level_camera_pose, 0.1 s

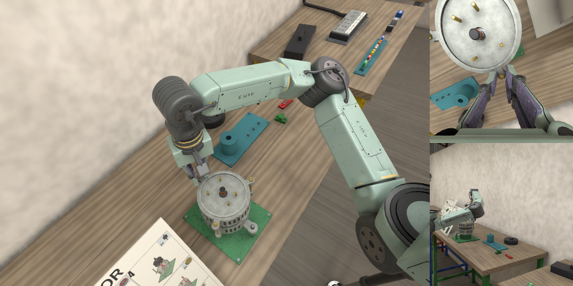R -92 518 300, 0 100 0, -91 0 -41, 16. Base. Camera 700, -8 79 60, 100 10 0
R477629325500600500409500459016 B500500500

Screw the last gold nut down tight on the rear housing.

R477630325500600500409500459000
